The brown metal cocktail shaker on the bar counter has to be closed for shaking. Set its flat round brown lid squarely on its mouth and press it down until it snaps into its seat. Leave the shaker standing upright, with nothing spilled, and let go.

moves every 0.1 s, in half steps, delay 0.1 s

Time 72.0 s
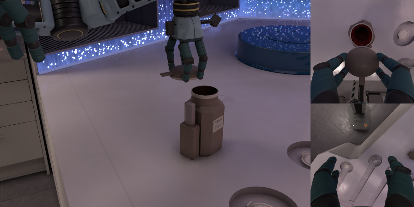C525 R449530343500600500540500592112t519434631i519566631m481566631r481434631e396489288 L515570446501600501537500407061t520537630i519460631m481461631r481538631e443538458

L548540522509500477500t499469492i501549482m501550481r501453482
L547546519510500476500i501549482m501550481r501453482
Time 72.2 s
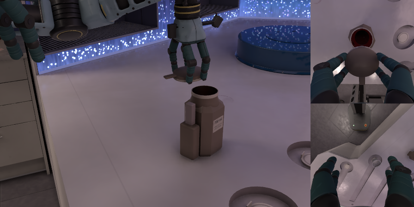C525 R449530343500600500540500592112t519434631i519566631m481566631r481434631e396489288 L518572447505600502537500407061t520537630i519460631m481461631r481538631e443539459

L536548515509500477500i501549482m501550481r501453482
L521540508508500484500i501549482m501550481r501453482
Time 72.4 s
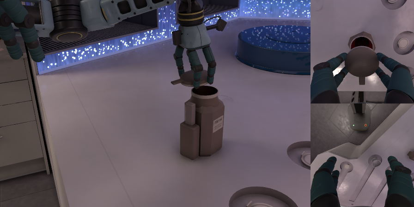C525 R448530343500600500539500592112t519434631i519566631m481566631r481434631e396489288 L522575449510599504537500407061t520538630i519460631m481461631r481538631e443540458

L509530505i501549482m501550481r501453482
L505518503i501549482m501550481r501453482
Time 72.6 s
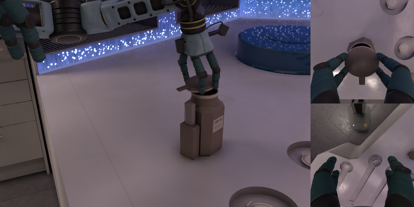C525 R449530343500600500539500592112t519434631i519566631m481566631r481434631e396489288 L525579450516599507537500407061t519538630i519460631m481461631r481538631e442541459

L507508504i501549482m501550481r501453482
L511502505500500500500i501549482m501550481r501453482
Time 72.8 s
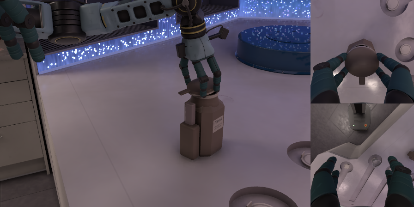C525 R449530343500600500539500592112t519434631i519566631m481566631r481434631e396489288 L526581451518598508537501407061t519538630i519460631m481461631r481538631e442542459

L511500505498500503500i502549482m501550481r502453482
L510502503494500510500i502549482m502550481r502453482
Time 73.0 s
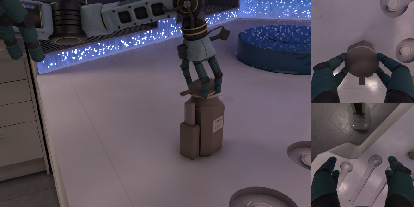C525 R448530343500600500540500592112t519434631i519566631m481566631r481434631e396489288 L527582451518598508538501407061t519538630i519460631m481461631r481538631e442542458

L506502501493500515500i502549482m502550481r502453482
L503504502493500519500i502549482m502550481r502453482
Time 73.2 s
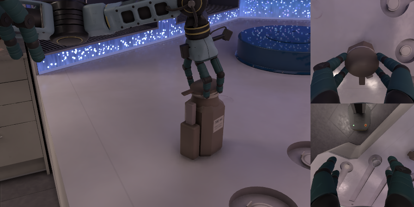C525 R448530343500600500539500592112t519434631i519566631m481566631r481434631e396489288 L528582452516599506537500407061t519538630i519460631m481461631r481538631e444541455

L502504501492500521500i502549482m502550481r502453482
L502504501493500519500i502549481m502550481r502453482
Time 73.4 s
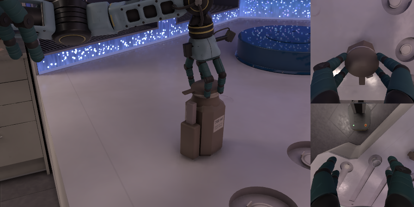C525 R448530343500600500540500592112t519434631i519566631m481566631r481434631e396489288 L529583452512599505538500407061t519538630i519460631m481461631r481538631e447539451

L498504499496500514500i502549481m502550481r502453482
L495506497498500508500i502549482m502550481r502453482
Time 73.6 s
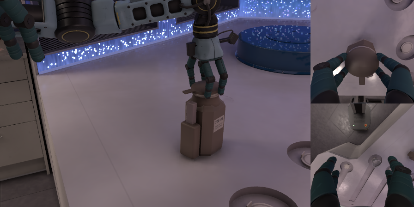C525 R449530343500600500540500592112t519434631i519566631m481566631r481434631e396489288 L529583452504600501538500407061t519538630i519460631m481461631r481538631e451536446

L493506496i502549482m502550481r502453482
Li502549482m502550481r502453482
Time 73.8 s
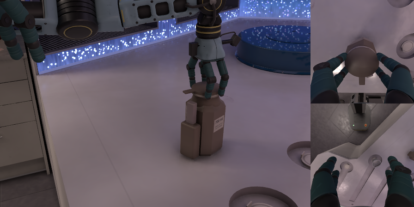C525 R449530343500600500539500592112t519434631i519566631m481566631r481434631e396489288 L529584452501600500538500407061t519538630i519460631m481461631r481538631e452534442

L494502499i502549482m502550481r502453483
Li502549482m502550481r502453483
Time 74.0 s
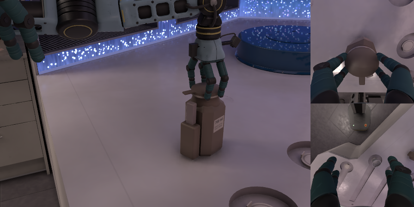C525 R448530343500600500540500592112t519434631i519566631m481566631r481434631e396489288 L529585452500600500538500407061t519538630i519460631m481461631r481538631e453534442

Li502549482m502550481r502453482
Li502549482m502550481r502453482
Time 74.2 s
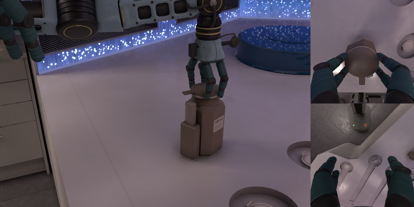C525 R448530343500600500539500592112t519434631i519566631m481566631r481434631e396489288 L529585452500600500538500407061t519538630i519460631m481461631r481538631e453534442

Li502549482m502550481r502453483
L497504498i502549482m502550481r502453483
L497510498i502549482m502550481r502453483
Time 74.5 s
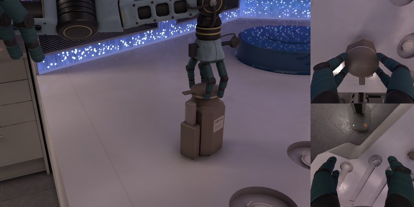C525 R448530343500600500540500592112t519434631i519566631m481566631r481434631e396489288 L529585452500600500538500407061t519538630i519460631m481461631r481538631e453534442

L497514498i502549482m502550481r502453483
L497516498i502549482m502550481r502453483
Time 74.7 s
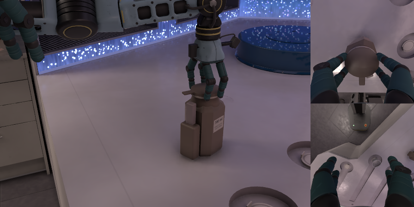C525 R448530343500600500540500592112t519434631i519566631m481566631r481434631e396489288 L529585452500600500538500407061t519537630i519460631m481461631r481538631e453534442

L500518500i502549482m502550481r502453483
L500518500i502549482m502550481r502453483
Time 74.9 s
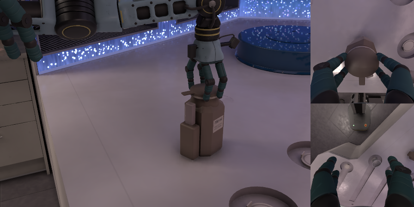C525 R448530343500600500539500592112t519434631i519566631m481566631r481434631e397489288 L528585452500600500538500407061t519537630i519460631m481461631r481538631e453534441

Li502549482m502550481r502453483
hold
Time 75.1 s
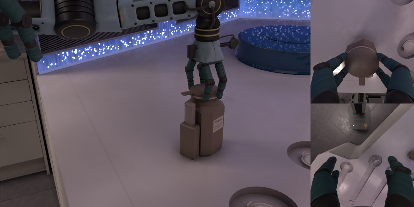C525 R448530343500600500539500592112t519434631i519566631m481566631r481434631e397489288 L528585452500600500538500407061t519537630i519460631m481461631r481538631e453534441

L500514500
L500508500
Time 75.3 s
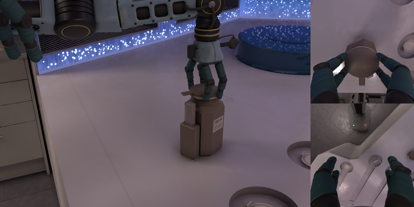C525 R448530343500600500540500592112t519434631i519566631m481566631r481434631e397489288 L528585452500600500538500407061t519537630i519460631m481461631r481538631e453534441

L500502500
L501496498
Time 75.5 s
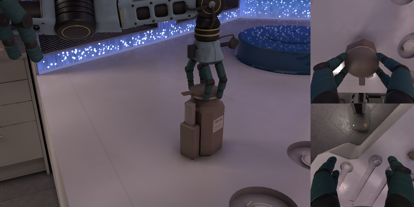C525 R448530343500600500540500592112t519434631i519566631m481566631r481434631e397489288 L528585452500600500538500407061t519537630i519460631m481461631r481538631e453534441

L501492498
L500490500
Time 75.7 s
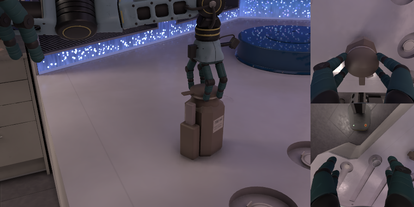C525 R448530343500600500540500592112t519434631i519566631m481566631r481434631e397489288 L529585452500600500538500407061t519537630i519460631m481461631r481538631e453534441

L498488499
hold
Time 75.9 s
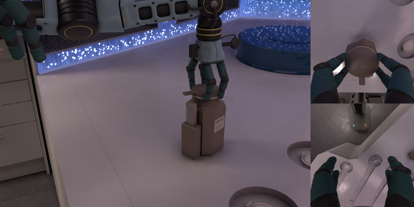C525 R449530343500600500540500592112t519434631i519566631m481566631r481434631e397489288 L529585452500600500538500407061t519538630i519460631m481461631r481538631e453534441

hold
hold
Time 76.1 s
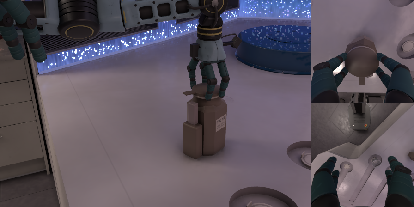C525 R449530343500600500540500592112t519434631i519566631m481566631r481434631e396489288 L530585452500600500538500407061t519538630i519460631m481461631r481538631e453533442

hold
hold
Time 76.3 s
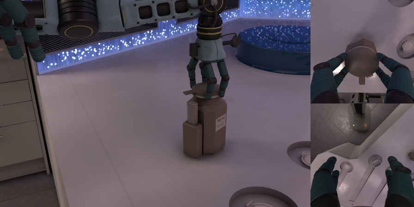C525 R449530343500600500540500592112t519434631i519566631m481566631r481434631e396489288 L530584452500600500538500407061t519538630i519460631m481461631r481538631e453534442

L492498498
L492500498
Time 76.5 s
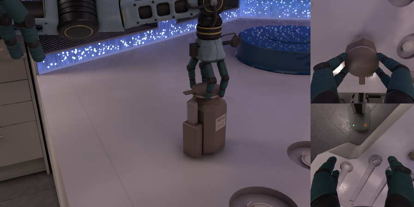C525 R449530343500600500539500592112t519434631i519566631m481566631r481434631e396489288 L530584452500600500538500407061t519538630i519460631m481461631r481538631e453534442

L490500497
Lt499476495i500539490m500539489r500463489
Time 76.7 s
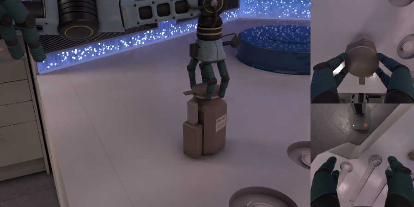C525 R449530343500600500539500592112t519434631i519566631m481566631r481434631e396489288 L530585452500600500538500407061t519538630i519460631m481461631r481538631e453534442

Lt500492499i500514499m500514499r500487499
L492500498t500501500i500499500m500499500r500501500
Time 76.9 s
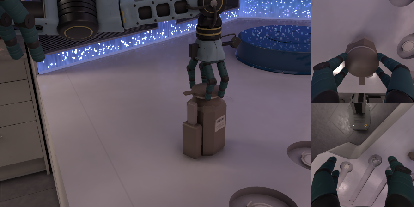C525 R449530343500600500539500592112t519434631i519566631m481566631r481434631e396489288 L529585452500600500538500407061t519538630i519460631m481461631r481538631e452534442

Lt500503500i500497500m500497500r500503500
L493496496t500505500i500495500m500495500r500505500
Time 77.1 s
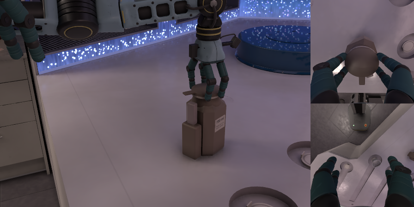C525 R449530343500600500539500592112t519434631i519566631m481566631r481434631e396489288 L529585452500600500538500407065t519539630i519458631m481459631r481540631e452534442

L492480498500500500500t500517500i500484500m500484500r500517500
L489458495t499525500i500476499m500481500r500521500
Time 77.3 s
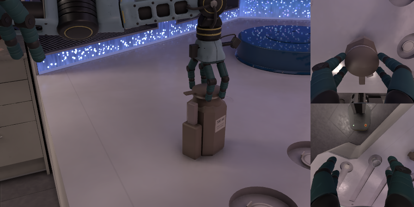C525 R449530343500600500540500592112t519434631i519566631m481566631r481434631e396489288 L529585452500600500538500407072t519543630i519455631m481456631r481542631e453534442

L472428492t499517500i500484499m500485500r500516500
L452410487t499505500i500494500m500493500
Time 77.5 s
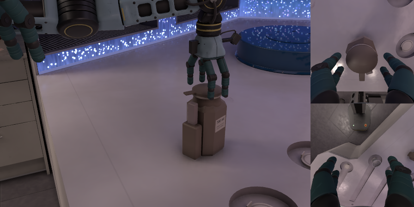C525 R449530343500600500539500592112t519434631i519566631m481566631r481434631e396489288 L529581452500600500538500407104t519560631i519440631m481443632r481556631e452533442

L422410483i500501500
L400422477i500502500e437512595
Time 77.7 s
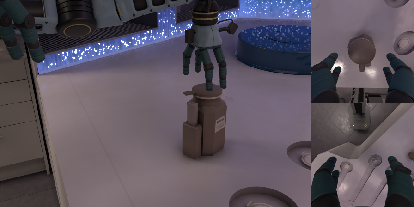C525 R449530343500600500539500592112t519434631i519566631m481566631r481434631e396489288 L526574451501600500538500407108t519562631i519438631m481439631r481560631e450534447

L400442477e442500584
L416460480e452486564
